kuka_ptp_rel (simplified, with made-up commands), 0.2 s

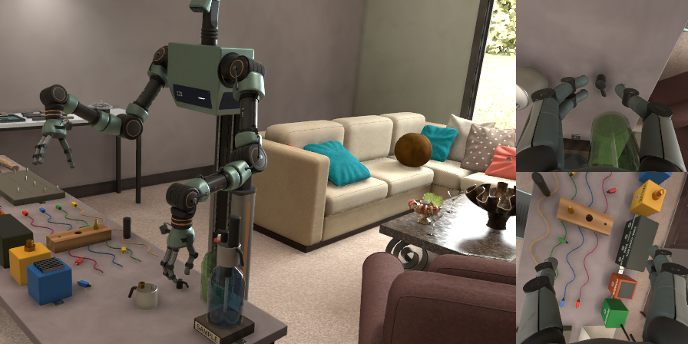R joints 32 -2 88 20 -108 -11, 595 -135 263, 16 37 -92, 91 30 28, 126, tips 0 -75 146, 12 74 147, -12 74 147. L joints 15 26 69 25 -85 -3, 481 440 46, 0 0 -100, -99 -11 0, 38, tips 0 28 146, 12 -27 147, -12 -28 147. Torso joints 917. Base. Camera 1282 1512 720, -69 -68 -26, -71 70 7

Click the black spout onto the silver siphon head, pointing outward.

L: PTP_REL {A1 0.39, A2 -0.94, A3 -2.87, A4 -1.05, A5 2.69, A6 -1.33}
L: GRIP(27.5)
L: SET_thumb({thumb_x 0.0, thumb_y -4.4, thumb_z 0.0})
L: SET_index({index_x 0.0, index_y 4.4, index_z 0.0})
L: SET_middle({middle_x 0.0, middle_y 4.4, middle_z 0.0})
